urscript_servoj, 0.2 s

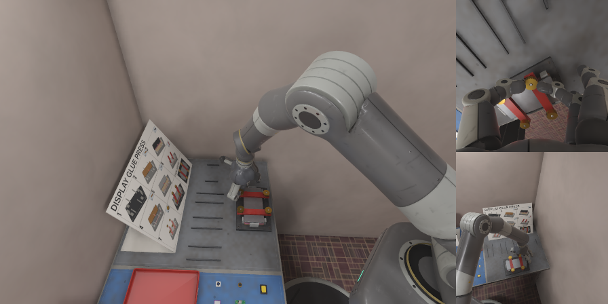R joints -20 52 -28 103 31 40 36, 600 -18 58, 1 0 -100, 18 -98 0, 19, tips 0 -24 158, 30 94 176, 0 18 160, -30 96 176. Torso joints 843. Base. Camera 274 421 810, 49 -53 -70, -72 -70 3
servoj([-0.3563, 0.9070, -0.4964, 1.8040, 0.5374, 0.7054, 0.6229])
rq_move(224)
set_thumb([0.000, -0.024, 0.158])
set_index([0.030, 0.094, 0.176])
set_middle([0.000, 0.018, 0.160])
set_ring([-0.030, 0.096, 0.176])
set_torso([0.843])
set_base([0.000, 0.000, 0.0000])

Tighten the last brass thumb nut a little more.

servoj([-0.3575, 0.9061, -0.4968, 1.8058, 0.5389, 0.7036, 0.6246])
rq_move(248)
set_thumb([0.000, -0.011, 0.151])
set_index([0.030, 0.095, 0.176])
set_middle([0.000, -0.003, 0.148])
set_ring([-0.030, 0.095, 0.176])
set_base([0.000, 0.000, -0.0003])
